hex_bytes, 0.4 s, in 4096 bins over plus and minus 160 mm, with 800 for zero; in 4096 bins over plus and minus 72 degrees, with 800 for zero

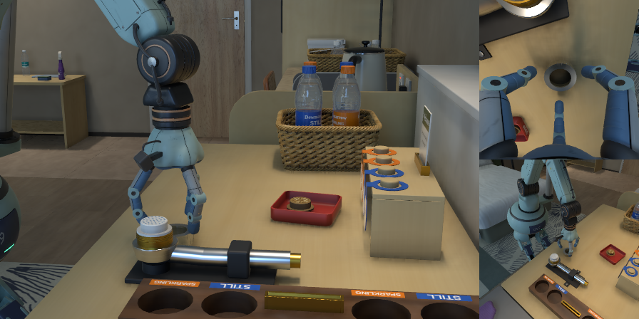R -105 338 926, 1 100 -1, -62 1 79, 79, tips 0 -48 146, 41 24 146, -41 24 147. Base. Camera 1179, 0 25 97, 100 1 0

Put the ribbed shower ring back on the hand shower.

8397FC90A80080080085C8008618027B97D88018547CC805800800800
